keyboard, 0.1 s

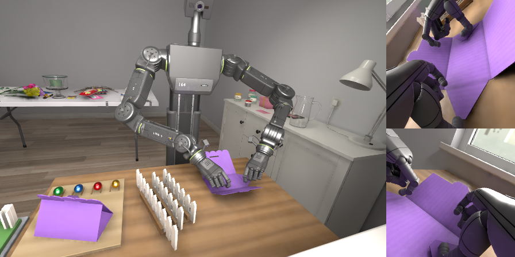R 132 409 535, 45 89 -3, 53 -30 -79, 32, tips 12 9 91, 13 69 92, 5 37 62, -8 34 55, -18 33 50. L 249 419 589, -4 100 -5, 66 7 75, 34, tips 10 -7 92, 13 -69 91, 5 -37 62, -9 -33 56, -18 -33 50. Base. Camera 424, 2 35 94, 100 -7 0

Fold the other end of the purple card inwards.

L> a2 r6 s2 q2 j2 x3
